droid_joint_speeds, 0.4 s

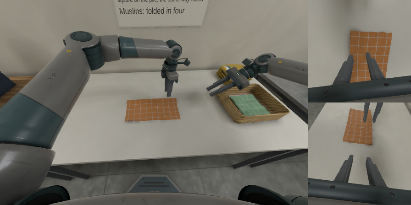R joints 96 65 -107 87 -39 68 -84, 600 -340 141, -2 73 -68, 100 2 0, 38. L joints 98 3 -101 78 101 -80 -3, 623 -89 112, -1 -2 -100, -97 -23 2, 37. Torso joints 653. Base. Head 0 49. Camera 134 -3 575, 66 0 -75, 0 -100 0

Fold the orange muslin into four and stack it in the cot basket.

[-0.04, -0.02, 0.01, -0.12, 0.10, 0.06, -0.12, 0.70, -0.07, -0.23, 0.00, -0.35, -0.03, -0.04, -0.42, 0.71, 0.001, 0.000, 0.000, 0.000, 0.00, 0.00]
